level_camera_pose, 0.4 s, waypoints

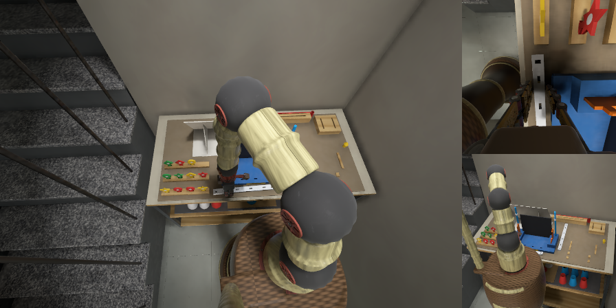R -10 995 341, 0 100 0, -8 0 100, 34. Base. Camera 1035, 0 88 48, 100 0 0
R497749335500600500492500600034 B500500500

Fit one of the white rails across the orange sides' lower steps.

R497750335500600500492500600034
